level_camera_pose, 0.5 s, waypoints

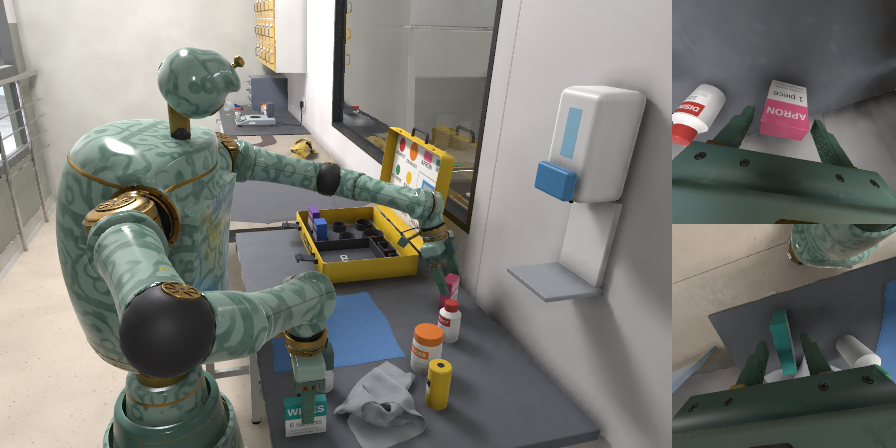R -35 603 655, 0 100 0, -20 0 98, 45. L 305 595 1081, 36 91 -22, 53 -1 85, 80. Base. Camera 663, 1 38 93, 100 -3 0
R491651414500600500480500598045 L576649520536591478553499585080 B500500500

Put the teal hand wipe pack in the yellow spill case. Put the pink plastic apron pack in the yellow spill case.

R491652414500600500480500598045 L577651520536591479553499585080
